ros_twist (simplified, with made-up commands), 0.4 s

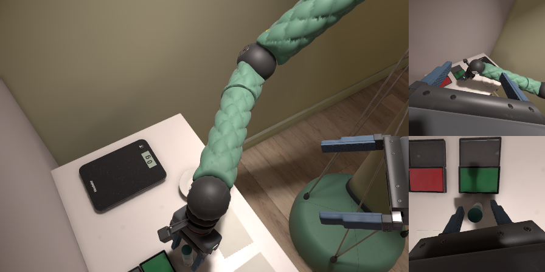R 858 -51 63, 34 8 -94, 24 -97 0, 60. L 672 74 440, 66 -64 -39, -70 -71 0, 110. Camera 951 182 858, -32 -51 -80, -85 52 0

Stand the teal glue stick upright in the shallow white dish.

right_twist: {linear: {x: 0.003, y: 0.002, z: -0.004}, angular: {x: 0.01, y: 0.02, z: 0.00}}
right_gripper: {position: 0.021}
left_twist: {linear: {x: 0.000, y: 0.000, z: 0.000}, angular: {x: 0.00, y: 0.00, z: 0.00}}
left_gripper: {position: 0.110}
